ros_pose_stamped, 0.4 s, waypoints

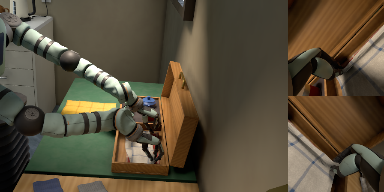R 719 -170 820, 19 0 -98, 98 1 19, 0, tips 11 34 103, 18 42 105, 3 49 103. L 720 35 820, 19 0 -98, -98 0 -19, 0, tips 12 -33 104, 18 -41 105, 4 -47 103. Base. Camera 630 -1145 1483, 3 92 -40, 100 0 8
right_pose: {position: {x: 0.7185, y: -0.1700, z: 0.8198}, orientation: {x: 0.702, y: 0.706, z: 0.067, w: 0.068}}
right_gripper: {position: 0.0000}
right_thumb: {thumb_x: 0.0105, thumb_y: 0.0336, thumb_z: 0.1028}
right_index: {index_x: 0.0176, index_y: 0.0420, index_z: 0.1054}
right_middle: {middle_x: 0.0033, middle_y: 0.0486, middle_z: 0.1032}
left_pose: {position: {x: 0.7200, y: 0.0349, z: 0.8196}, orientation: {x: -0.705, y: 0.703, z: -0.067, w: 0.067}}
left_gripper: {position: 0.0000}
left_thumb: {thumb_x: 0.0122, thumb_y: -0.0333, thumb_z: 0.1036}
left_index: {index_x: 0.0183, index_y: -0.0412, index_z: 0.1052}
left_middle: {middle_x: 0.0036, middle_y: -0.0474, middle_z: 0.1025}
base: {forward: 0.0000, left: 0.0000, turn_left: 0.000}

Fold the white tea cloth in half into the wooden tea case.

right_pose: {position: {x: 0.7186, y: -0.1704, z: 0.8197}, orientation: {x: 0.702, y: 0.706, z: 0.067, w: 0.068}}
right_gripper: {position: 0.0001}
right_thumb: {thumb_x: 0.0157, thumb_y: 0.0565, thumb_z: 0.0918}
right_index: {index_x: 0.0157, index_y: 0.0237, index_z: 0.0961}
right_middle: {middle_x: 0.0036, middle_y: 0.0444, middle_z: 0.1013}
left_pose: {position: {x: 0.7192, y: 0.0365, z: 0.8202}, orientation: {x: -0.705, y: 0.703, z: -0.067, w: 0.067}}
left_thumb: {thumb_x: 0.0156, thumb_y: -0.0577, thumb_z: 0.0916}
left_index: {index_x: 0.0148, index_y: -0.0208, index_z: 0.0947}
left_middle: {middle_x: 0.0037, middle_y: -0.0466, middle_z: 0.1022}
base: {forward: 0.0000, left: -0.0003, turn_left: 0.000}
